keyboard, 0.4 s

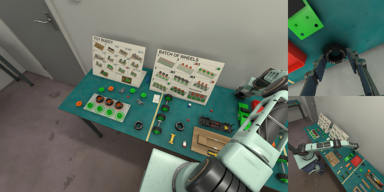R 709 729 523, 20 94 28, -82 0 58, 54. Base. Camera 767, 0 82 57, 100 0 0

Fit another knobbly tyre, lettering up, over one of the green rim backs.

> a9 r56 s24 q2 x8
